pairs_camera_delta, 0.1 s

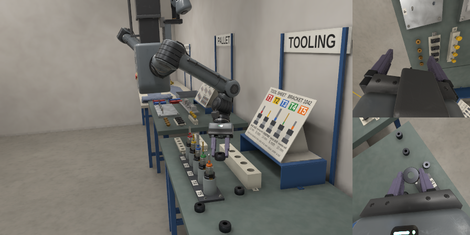R 171 142 1099, -10 92 -39, -97 0 24, 40. L -138 -222 2272, 5 97 25, 97 1 -25, 94. Base. Camera 1446, -5 -97 -25

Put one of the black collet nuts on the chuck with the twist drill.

R: position x=-5 y=-10 z=+11 rotation rx=+0.4 ry=+1.8 rz=+0.9 grip=-40 | L: position x=+0 y=+0 z=+0
